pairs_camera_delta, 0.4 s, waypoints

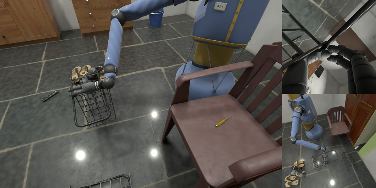R -456 -7 984, -96 24 17, -17 1 -99, 0, tips 0 -7 158, 15 6 160, -15 5 160. Camera 1090, -2 -71 -71

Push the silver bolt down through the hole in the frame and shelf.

position x=+0 y=-1 z=+0 grip=+7 thumb thumb_x=+0 thumb_y=-11 thumb_z=+1 index index_x=+0 index_y=+11 index_z=+0 middle middle_x=+0 middle_y=+11 middle_z=+0
